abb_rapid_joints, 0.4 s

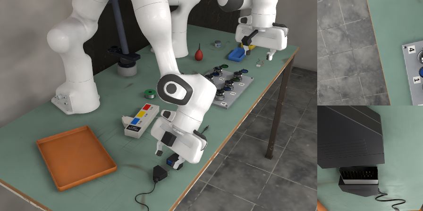R joints 17 34 -24 118 -35 42 -52, 607 -496 929, -13 -57 -81, 97 -22 0, 64. L joints 50 28 -25 94 19 54 98, 667 16 1129, 8 -12 -99, -98 16 -10, 80. Camera 1097 -1202 1659, -51 68 -53, 80 60 0
T_ROB_R: MoveAbsJ [16.6,34.1,-23.7,118.3,-35.1,41.6,-52.3], vmax, fine, tool0;
T_ROB_R: g_MoveTo 63.9;
T_ROB_L: MoveAbsJ [49.9,27.6,-24.9,94.2,18.6,54.3,98.3], vmax, fine, tool0;
T_ROB_L: g_MoveTo 80.0;

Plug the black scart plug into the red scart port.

T_ROB_R: MoveAbsJ [16.2,37.9,-24.3,120.0,-37.4,36.2,-49.4], vmax, fine, tool0;
